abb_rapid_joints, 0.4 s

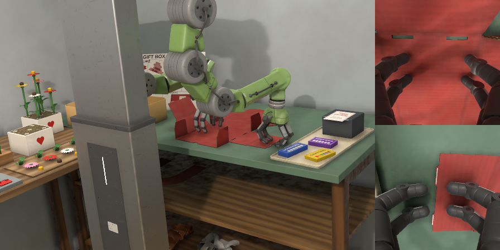R joints 12 -15 42 71 144 124 33, 443 -243 -1, 0 12 -99, -6 99 12, 23, tips 18 -20 130, 18 20 131, -18 21 131, -18 -20 130. L joints -15 -9 48 59 139 120 -29, 480 87 17, 0 -1 -100, 100 -6 0, 79, tips 18 47 147, 18 -48 146, -18 -48 146, -18 47 146. Torso joints 721. Base. Camera -1069 -1141 629, 72 63 -29, 63 -77 -9
T_ROB_R: MoveAbsJ [11.8,-15.0,41.7,71.2,143.9,123.6,33.1], vmax, fine, tool0;
T_ROB_R: g_MoveTo 23.4;
T_ROB_R: Set_thumb [18.2,-19.5,129.9];
T_ROB_R: Set_index [18.4,19.8,130.9];
T_ROB_R: Set_middle [-18.4,20.6,130.9];
T_ROB_R: Set_ring [-18.4,-19.6,130.0];
T_ROB_L: MoveAbsJ [-15.2,-9.0,47.9,58.6,139.3,120.3,-29.5], vmax, fine, tool0;
T_ROB_L: g_MoveTo 79.1;
T_ROB_L: Set_thumb [18.5,46.7,146.9];
T_ROB_L: Set_index [18.4,-48.4,145.7];
T_ROB_L: Set_middle [-18.4,-48.0,145.9];
T_ROB_L: Set_ring [-18.4,46.9,146.0];
Set_torso [721.5];
Set_base [0.0,0.0,0.0];

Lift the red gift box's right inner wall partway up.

T_ROB_R: MoveAbsJ [10.3,-15.9,41.9,72.8,144.6,123.4,34.5], vmax, fine, tool0;
T_ROB_R: g_MoveTo 24.1;
T_ROB_R: Set_thumb [18.1,-20.1,130.9];
T_ROB_R: Set_index [18.4,19.9,131.0];
T_ROB_R: Set_middle [-18.4,20.4,130.8];
T_ROB_R: Set_ring [-18.4,-20.4,130.8];
T_ROB_L: MoveAbsJ [-15.3,-9.3,46.9,58.9,140.0,118.7,-28.3], vmax, fine, tool0;
T_ROB_L: g_MoveTo 76.6;
T_ROB_L: Set_thumb [18.4,46.5,146.8];
T_ROB_L: Set_index [18.4,-45.9,147.7];
T_ROB_L: Set_middle [-18.4,-46.1,147.9];
T_ROB_L: Set_ring [-18.4,47.4,147.0];
Set_torso [720.3];
Set_base [0.1,0.0,0.0];
